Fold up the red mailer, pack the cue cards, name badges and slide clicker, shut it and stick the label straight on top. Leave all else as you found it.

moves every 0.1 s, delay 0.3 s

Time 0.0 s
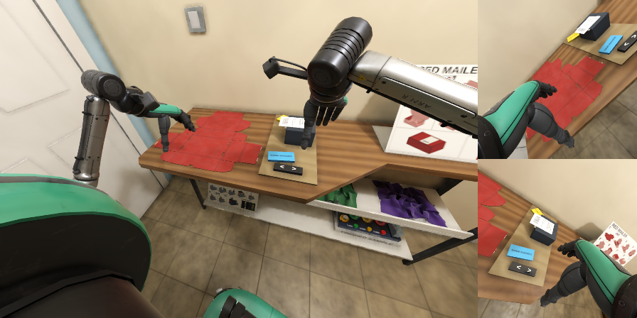C544 R539561338500600500549500587096t515488623i521606624m504606625r487607622l472604602e586534257 L445570353500600500449500414096t515512623i521394624m504394625r487393622l472396602e401580283 E530536

hold
B500502500
B500507502
B501513504
B501521506
B502528507
L498501501 B502534508
B502539510
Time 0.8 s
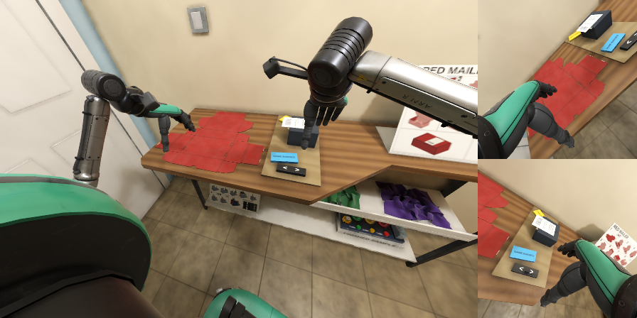C543 R539560338500600500549500587096t515488623i521606624m504606625r487607622l472604602e586534257 L445569353500600500449500414096t515512623i521394624m504394625r487393622l472396602e401580283 E530536

B502545512
B503549513
B503553514
B502557515
B502560516
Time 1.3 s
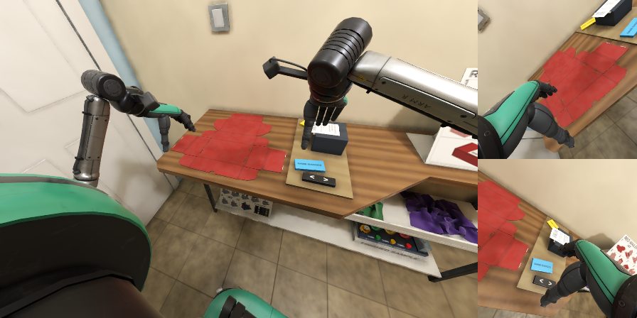C544 R539561338500600500549500587096t515488623i521606624m504606625r487607622l472604602e588534256 L445569353500600500449500414096t515512623i521394624m504394625r487393622l472396602e403580282 E530536

B503562516
B503563517
B503564517
B503563517
B503562516
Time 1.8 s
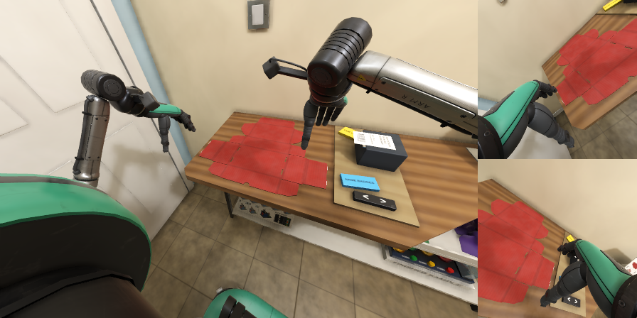C544 R539561338500600500549500587096t515488623i521606624m504606625r487607622l472604602e589534255 L445570353500600500449500414096t515512623i521394624m504394625r487393622l472396602e404580281 E530536

R500499499 B503560516
B503557515
B503553514
B502549513
B502545512
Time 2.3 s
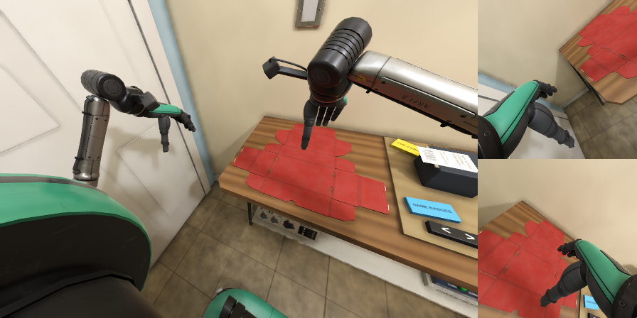C544 R539561338500600500549500587096t515488623i521606624m504606625r487607622l472604602e589534255 L445570353500600500449500414096t515512623i521394624m504394625r487393622l472396602e404580281 E530536

B502540510
B502534509
B501527507
B501520506
B501513503
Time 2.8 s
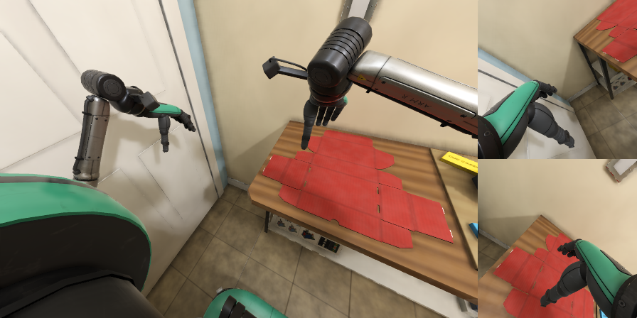C544 R539561338500600500549500587096t515488623i521606624m504606625r487607622l472604602e588534256 L445570353501600500449500414096t515512623i521394624m504394625r487393622l472396602e403580282 E530536

B501507502
hold
hold
hold
hold
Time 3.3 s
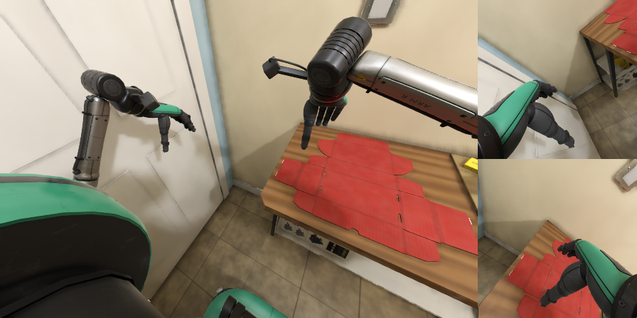C544 R539561338500600500549500587096t515488623i521606624m504606625r487607622l472604602e586534257 L445570353501600500449500414096t515512623i521394624m504394625r487393622l472396602e401580282 E530536

hold
R500498500 L500498500
R500491499e501479496 L500492499e499493499
R500482499501500500500e501460493 L500483499e498483498
R499473499e499451491 L499474499501500500500e497475498
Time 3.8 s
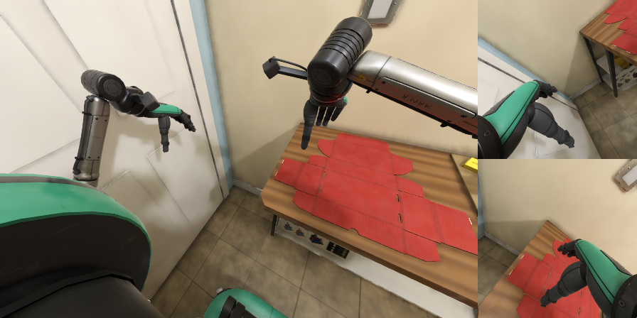C544 R539561338500600500549500587096t515488623i521606624m504606625r487607622l472604602e586534257 L445570353500600500449500414096t515512623i521394624m504394625r487393622l472396602e401580283 E530536

R499472498e497455491 L499473498e497473499
R500474499e496459492 L500475499e497474499
R501479501e496464493 L500479501e497475498
R501486502e496469494 L500485502e498479495
R501494501499500500500e497477496 L501494501499500500500e499486494
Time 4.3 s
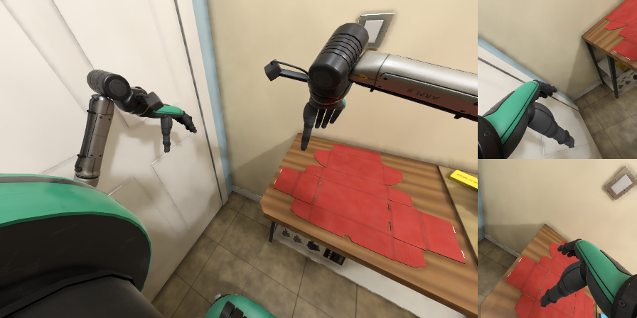C542 R541559341500600501550499587096t515488623i521606624m504606625r487607622l472604602e588526258 L447569356500600501449501414096t515512623i521394624m504394625r487393622l472396602e402581287 E530536

hold
R500502500
hold
hold
E499500
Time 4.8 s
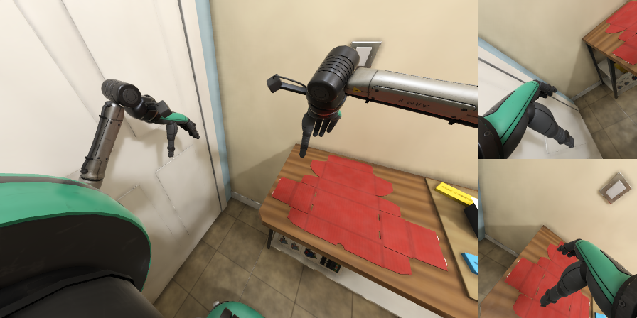C540 R543564344500600500550500587096t515488623i521606624m504606625r487607622l472604602e588521258 L449573360500600499449500414096t515512623i521394624m504394625r487393622l472396602e403580288 E530536

E486505
E459515
E425528
E398538
E388541
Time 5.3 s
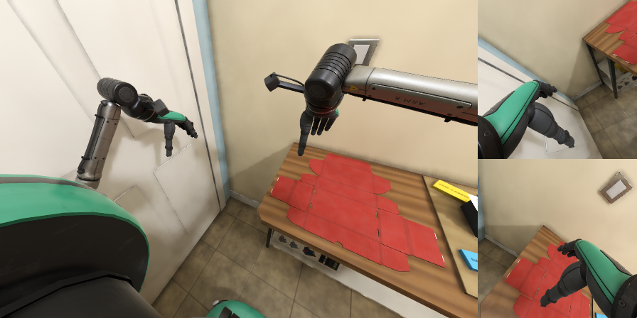C541 R540563345500600500547500588096t515488623i521606624m504606625r487607622l472604602e587521260 L446572358500600500451500413096t515512623i521394624m504394625r487393622l472396602e401580285 E529537

E398537
E427527
hold
hold
hold
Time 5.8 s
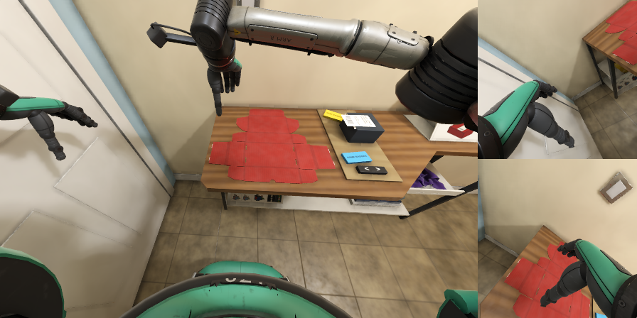C552 R478559354501600500499500600096t515488623i521606624m504606625r487607622l472604602e560517302 L390568321501600500499500400096t515512623i521394624m504394625r487393622l472396602e385576235 E500547

hold
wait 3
R500500499500500501500
R498501498499500502500
R496503496497501504500e500499500
R494504494494502507500e500497500
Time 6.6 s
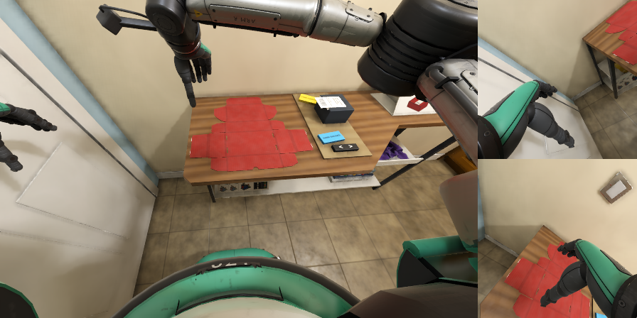C554 R467559352501600500490500599096t515488623i521606624m504606625r487607622l472604602e553516308 L381568311501600500509500400096t515512623i521394624m504394625r487393622l472396602e385576225 E494549

R491505492491504510500e504496499
R488507489489505513500e503500500
R486506486486507515500e503500500
R484505484483509518500e506497499
R482504483480511520500e507497499
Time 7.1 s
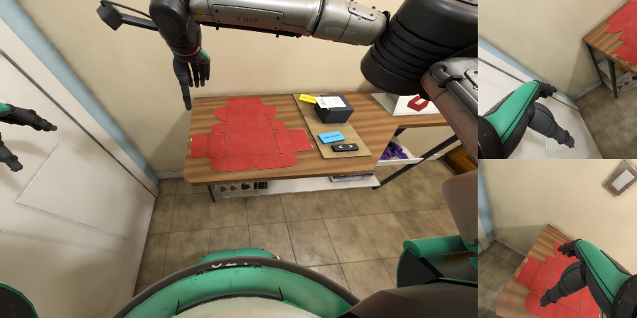C554 R464561350491599492493507599096t515488623i521606624m504606625r487607622l472604602e554516308 L381568310501600500509500400096t515512623i521394624m504394625r487393622l472396602e385576225 E494549

R480500482478514522500e508498499
R479496483474517524500e509499499
R478489485471520525500e508498499
R479485490468523526500e508498499
R480479495465527527500e509499499
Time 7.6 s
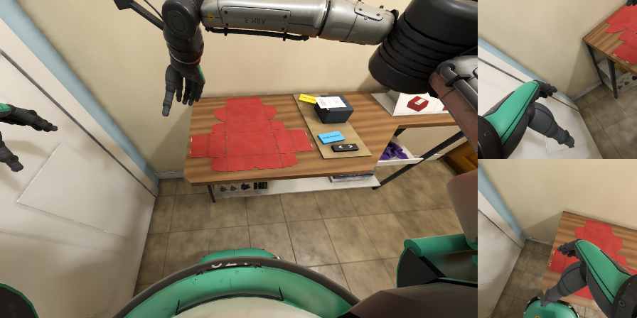C554 R453563340456584467503538593096t515488623i521606624m504606625r487607622l472604602e557515308 L381568311501600500509500400096t515512623i521394624m504394625r487393622l472396602e385576225 E494549

R483473503462530528500e511496498
R487471512458533528500e511497498
R493469523456535528500e511497498
R500469534454537528500e511497498
R508472544452538528500e511499498
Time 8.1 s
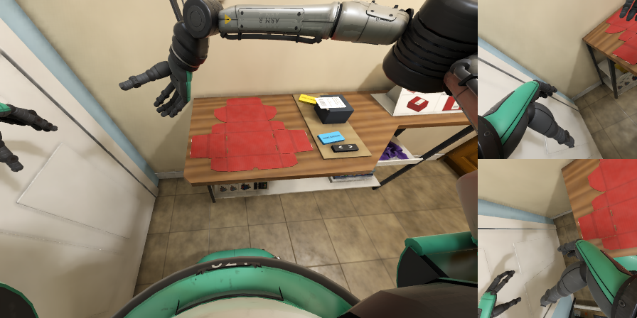C554 R441554335414535462507581558096t515488623i521606624m504606625r487607622l472604602e561514307 L381568311501600500509500400096t515512623i521394624m504394625r487393622l472396602e385576225 E494549

R517477552450539528500e511500498
R527485557450541529500e511499498
R537495559450542529500e512498497
R547504559450542529500
R554512555452542530500
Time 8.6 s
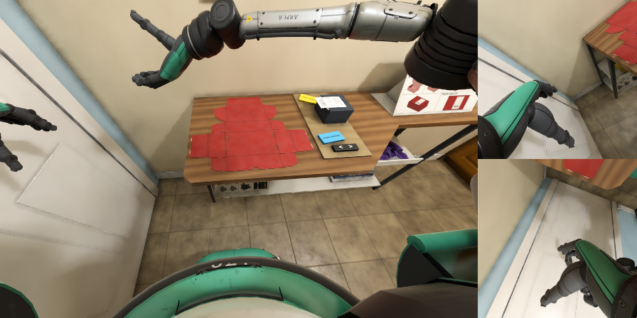C554 R440536354406477524473595483096t515488623i521606624m504606625r487607622l472604602e566513306 L381568310501600500509500400096t515512623i521394624m504394625r487393622l472396602e385575225 E494549

R560523549454543530500e511499497 Le499500500
R564529540456544529500e511499497 Le498500500
R566535531458544528500e510499496 Le498500499
R565539520461544527500e509498496
R563540510465543526500e509498496 Le501501501
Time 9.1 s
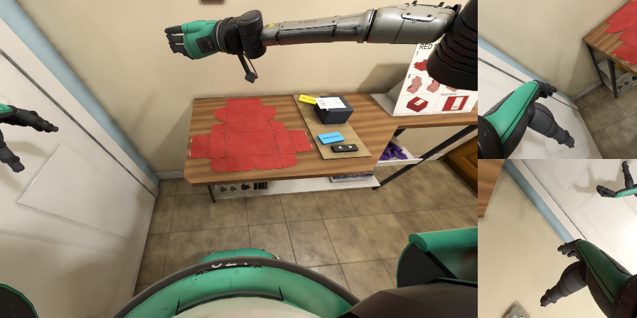C554 R465539387465499594411533468096t515488623i521606624m504606625r487607622l472604602e572512304 L381569311501600500509500400096t515512623i521394624m504394625r487393622l472396602e386576225 E494549

R567541502468543523500e512500495
R575546496470544519500e516506495
R576544489472543515500e519507494
R569542481474540512500e517506494
R559536475477535510500e516507494
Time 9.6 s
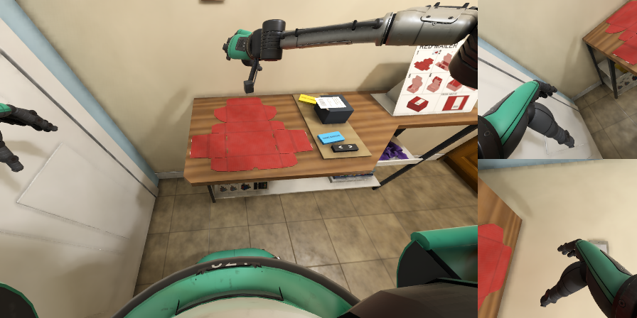C554 R506563398526568569414484548096t515488623i521606624m504606625r487607622l472604602e578511302 L381568311501600500509500400096t515512623i521394624m504394625r487393622l472396602e385576225 E494549

R548532472479531508500e514506494
R538526472481527507500e511505495
R530520475484523505500e508503496
R523516477487518504500e507504497
R517512481490513503500e505502498
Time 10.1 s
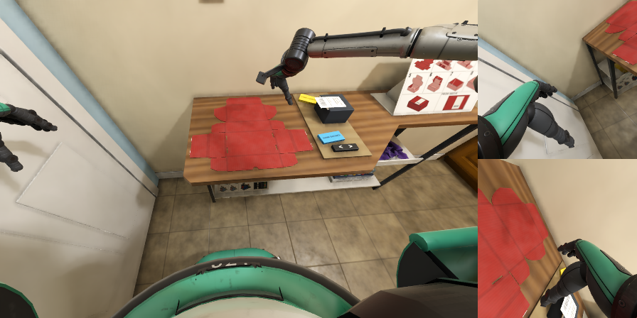C554 R540584386535593508468504595096t515488623i521606624m504606625r487607622l472604602e587515299 L381568310501600500509500400096t515512623i521394624m504394625r487393622l472396602e385576225 E494549

R510507487493509502500e504503498
R505502494496505501500e501502500
R502501498
hold
hold
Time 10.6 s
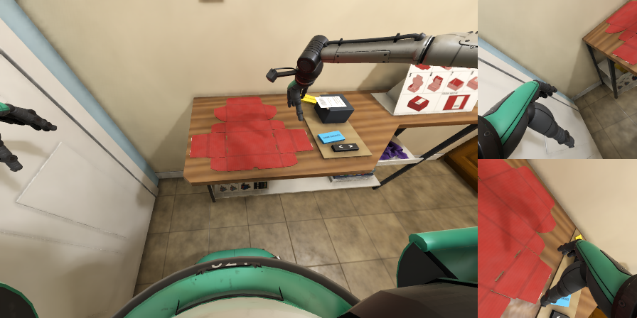C554 R551592374526594478497523597096t515488623i521606624m504606625r487607622l472604602e591516297 L381568310501600500509500400096t515512623i521394624m504394625r487393622l472396602e385576225 E494549

hold
Li499500500m500508500r500503501
Li497500500m500530494r500525500l501510505
Li495500500m501553474r501555484l504540505
Li495500500m502551453r502559458l507562483
Lm502530457r502538446l506552457
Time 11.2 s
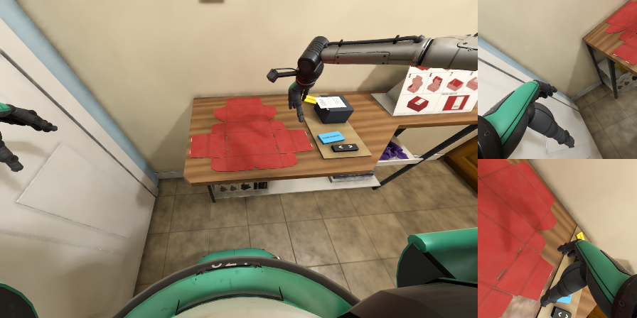C554 R551593373525594476499525597096t515488623i521606624m504606625r487607622l472604602e591517297 L381568311501600500509500400096t515512623i521394624m504399625r487395622l472396602e385576225 E494549

Lr502513462l503525456
Ll500502475
Lr500500496l500499491
Lm500500499l500499497
R502510499 L513504509499500500500
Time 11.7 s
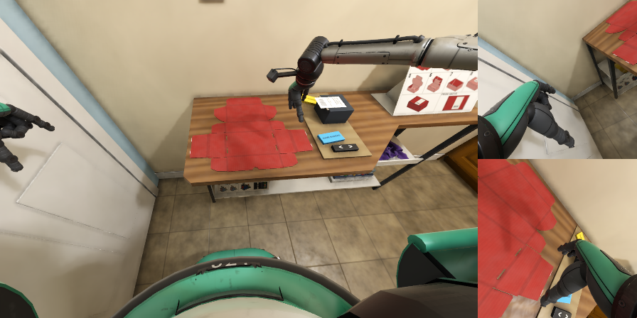C554 R551593373525594476499525597096t515488623i521606624m504606625r487607622l472604602e591517297 L381568311501600500509500400072t515512623i515395624m506456576r490460569l479462566e385576225 E494549

R504525500 L530510522497500500500l501500498
R506536500499500499500 L542513530495500500500
R506538501 L545514532495500500500
R504527500e496509503 L545515532496500499500e501495533
L544515532496500499500e508500539
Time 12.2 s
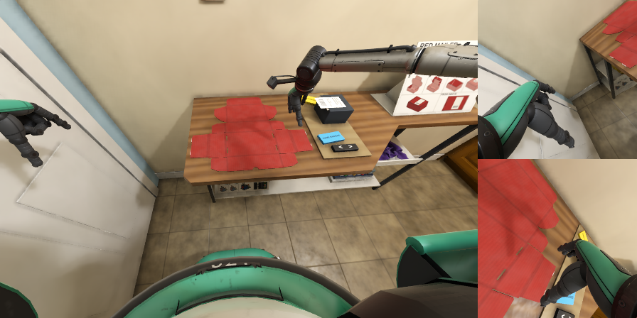C554 R553599374525594476499525597096t515488623i521606624m504606625r487607622l472604602e591519297 L390571316501600497508497400072t515512623i515395624m506456574r490460566l479461560e385574228 E494549

R500500500 L544514532496500499500
L545514532496500499500
R500500500 L546514532496500499500
L546515532496500500500
L544517531496500500500
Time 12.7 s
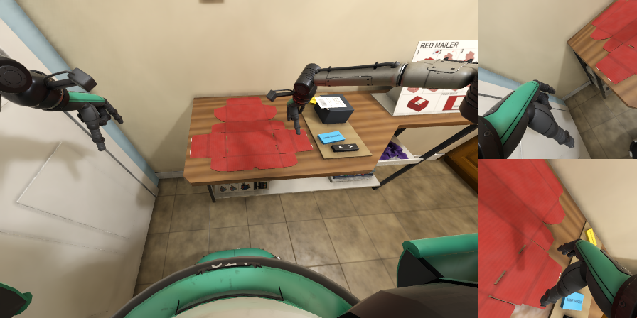C554 R554608373526593476499526597096t515488623i521606624m504606625r487607622l472604602e590523299 L413578332501599488508488401072t515512623i515395624m506456574r490460566l479461560e386571245 E494549

L543521530497500499500
L541526529497500499500
L539530528498500500500
L538532527498500500500
L538532526
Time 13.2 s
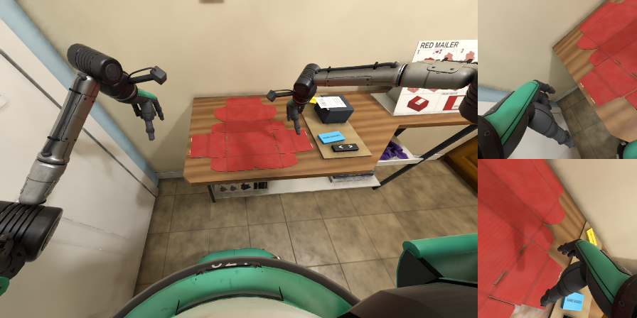C554 R554608373526593476499526597096t515488623i521606624m504606625r487607622l472604602e589523299 L436587348501598480508480402072t515512623i515395624m506456574r490460566l479461560e400573265 E494549

L538532526499500499500
L537532526498500499500
L527524519
L512511509
hold
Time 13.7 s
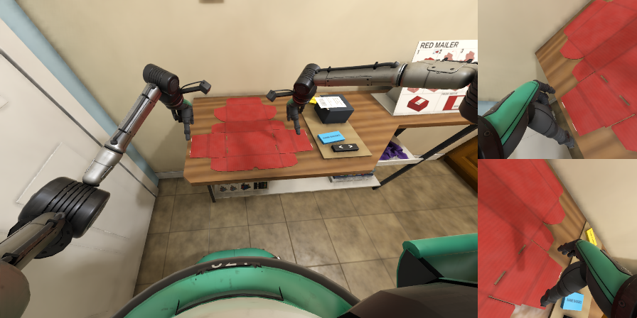C554 R554608373526593476499526597096t515488623i521606624m504606625r487607622l472604602e589523299 L456604362501597475507475403072t515512623i515395624m506456574r490460566l479461560e416575277 E494549

L499499499
hold
hold
hold
hold
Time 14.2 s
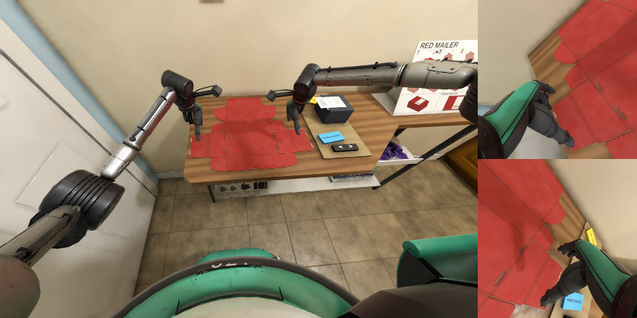C554 R554608373526593476499526597096t515488623i521606624m504606625r487607622l472604602e590523299 L461608365502597475507475404072t515512623i515395624m506456574r490460566l479461560e423574280 E494549

hold
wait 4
R501513500 L503514499500499500500
R502526500 L505527498
R502526499 L505527497
R500516498 L503516497500500500500
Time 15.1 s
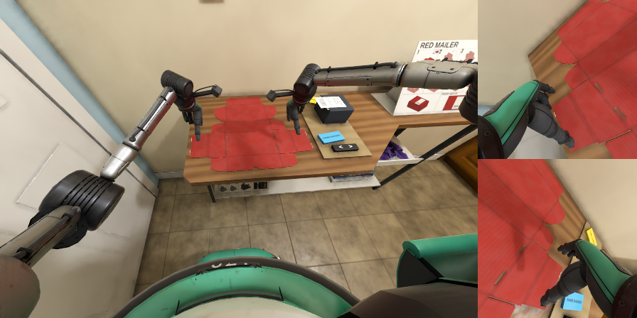C554 R554609374526594476499525597096t515488623i521606624m504606625r487607622l472604602e589523299 L461608365502597475507475404072t515512623i515395624m506456574r490460566l479461560e423574280 E494549

R496507494 L504507494
R493502490 L506502491
R490501489 L500502490
R488501490e498496501 L491501490i501502501
R484501489e496495502 L484501488
